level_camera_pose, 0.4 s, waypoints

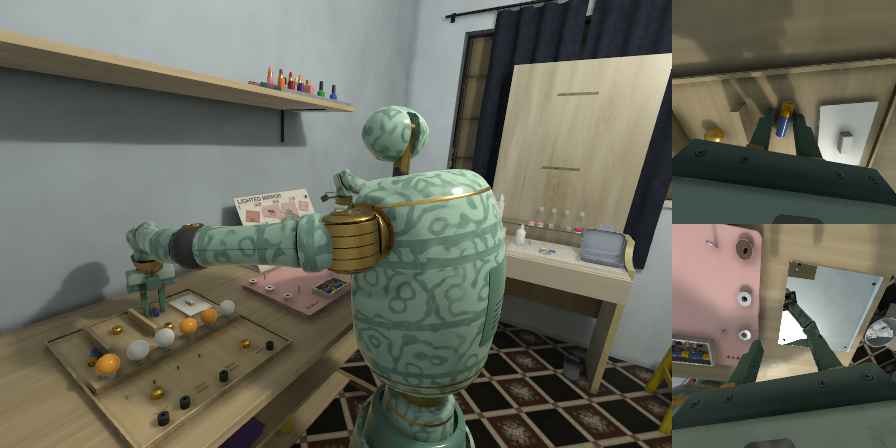R 40 355 1189, 0 100 1, 24 -1 97, 61. L -484 480 782, 0 100 -1, 79 0 61, 28. Base. Camera 500, 1 26 97, 100 -5 0
R510589547500600501524499597061 L379620446500600499579500561028 B500500500

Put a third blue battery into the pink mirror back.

L379620446500600499579500561000
